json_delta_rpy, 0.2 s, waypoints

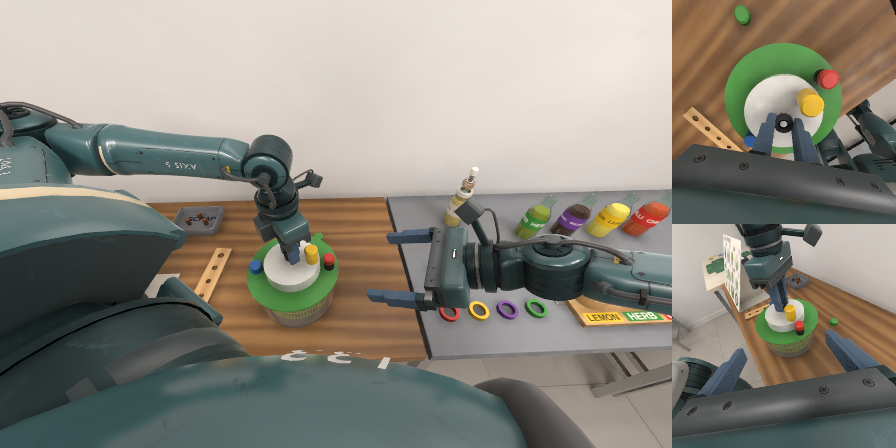R 342 114 1070, -19 87 -45, 98 22 1, 110. L 302 298 1008, 1 -1 -100, -33 -95 0, 24. Base. Head 34 46. Camera 96 46 1413, 58 39 -72, 56 -83 0

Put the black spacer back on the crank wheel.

{"left": {"position": {"x": 0.3, "y": 0.1, "z": -12.4}, "rotation": {"roll": 0.0, "pitch": -0.1, "yaw": 0.0}, "grip": 0.00}, "base": {"forward": 0.0, "left": 0.1, "turn_left": 0.0}}
